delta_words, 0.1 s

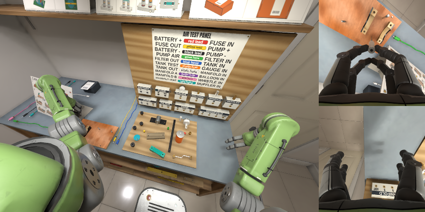R 454 594 240, 8 99 9, -99 6 15, 126, tips 18 -74 147, 18 74 147, -18 74 147, -18 -74 147. L -558 592 458, -1 100 1, -96 0 -27, 10, tips 18 12 146, 18 -14 146, -18 -7 146, -18 4 146. Base. Camera 744, 0 74 67, 100 0 0

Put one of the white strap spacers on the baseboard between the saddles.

R right 0i500500500m500500500r500500500 L down 4 close 10t500490496i500516493m500515492r500484491 B500500500
